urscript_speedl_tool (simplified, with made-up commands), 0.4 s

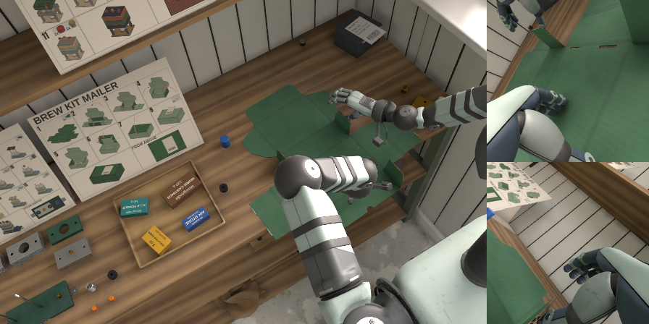R 150 1096 815, -57 73 37, -61 -68 41, 60, tips 13 3 105, 18 76 106, 4 76 105, -10 76 102. L 144 1163 588, 0 100 -5, 22 -5 -97, 81, tips 13 9 104, 17 -88 104, 3 -88 105, -10 -89 102. Base. Camera 2030, -11 85 51, 99 13 0

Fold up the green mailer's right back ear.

right: speedl(in_tool([0.091, 0.000, 0.051, 0.00, 0.00, 0.00]), a=5)
right: rq_move(64)
right: set_thumb([0.000, 0.000, 0.000])
right: set_index([0.000, 0.000, 0.000])
right: set_middle([0.000, 0.000, 0.000])
right: set_ring([0.000, 0.000, 0.000])
left: speedl(in_tool([0.000, 0.000, 0.000, 0.00, 0.00, 0.00]), a=5)
left: rq_move(1)
left: set_thumb([0.000, 0.000, 0.000])
left: set_index([0.000, 0.000, 0.000])
left: set_middle([-0.002, -0.002, 0.003])
left: set_ring([0.000, 0.000, 0.000])
set_base([0.000, 0.000, 0.000])
